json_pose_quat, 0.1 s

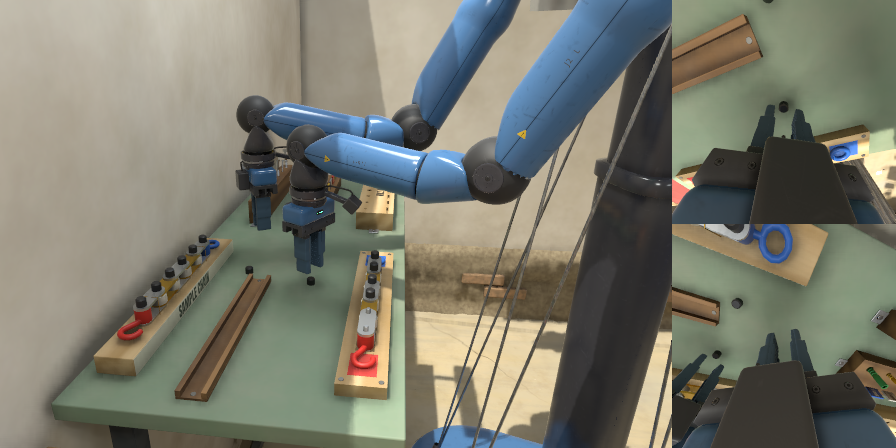R 566 -210 78, 0 0 -100, 28 -96 0, 21. L 473 -70 44, 0 0 -100, -69 -72 0, 27. Base. Camera 522 776 452, -11 -93 -36, -99 11 1
{"right": {"position": [0.566, -0.210, 0.078], "rotation": [0.000, 0.990, 0.139, -0.002], "gripper": 0.021}, "left": {"position": [0.473, -0.070, 0.044], "rotation": [0.000, 0.927, -0.375, -0.001], "gripper": 0.027}, "base": [0.000, 0.000, 0.000]}

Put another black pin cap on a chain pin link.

{"right": {"position": [0.566, -0.211, 0.078]}, "left": {"position": [0.473, -0.069, 0.041]}}
